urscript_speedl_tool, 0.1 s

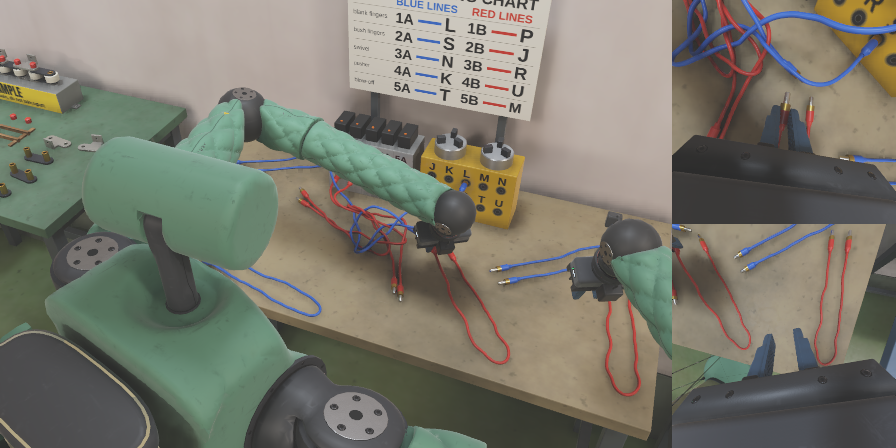R 428 899 852, -1 91 42, 100 0 3, 27. L 186 1019 1118, -8 87 49, 99 0 16, 12. Base. Camera 1076, -2 65 76, 100 3 0

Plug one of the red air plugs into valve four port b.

speedl(in_tool([0.000, 0.000, 0.000, 0.00, 0.00, 0.00]), a=5) # right
rq_move(193) # right
speedl(in_tool([-0.066, -0.150, -0.092, -0.52, 0.00, 0.91]), a=5) # left
rq_move(254) # left
set_base([0.000, 0.000, 0.00])
